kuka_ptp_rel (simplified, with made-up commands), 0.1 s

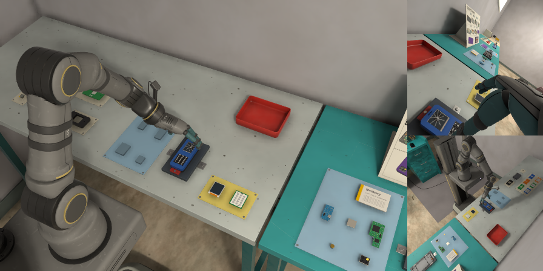R joints -3 20 7 125 119 -52 -27, 430 -63 119, 22 -5 -97, -4 -100 4, 81, tips 13 -10 103, 18 89 104, 3 90 105. Torso joints 574. Base. Camera -122 -498 962, 53 36 -77, 49 -87 -7

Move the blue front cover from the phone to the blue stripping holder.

PTP_REL {A1 0.08, A2 0.07, A3 0.12, A4 0.08, A5 -0.13, A6 0.02, A7 0.21}
